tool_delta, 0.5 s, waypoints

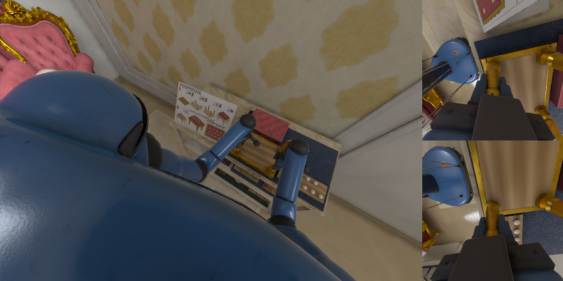R 361 749 256, 0 100 0, 53 0 85, 28. L 167 749 389, 0 100 0, 85 0 53, 28. Base. Camera 881, 0 87 48, 100 0 0

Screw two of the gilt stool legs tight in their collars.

R501501499500500636472 L501501500500500636472 B500500500
